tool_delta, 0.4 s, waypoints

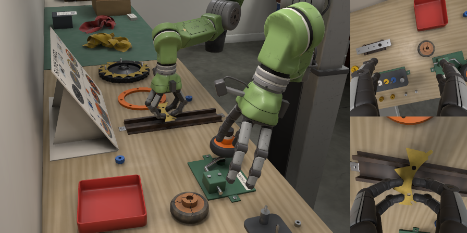R -21 578 1068, 0 100 0, 88 0 47, 16, tips 18 -17 131, 18 15 131, -18 16 131, -18 -17 131. L 118 408 589, -31 95 -8, -2 8 100, 126, tips 18 74 147, 18 -74 147, -18 -74 147, -18 74 147. Base. Camera 1438, 1 48 88, 100 -1 0

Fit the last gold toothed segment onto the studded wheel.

R500500488500500500485t500506497i500490494m500489494r500512494 L500500500 B500500500
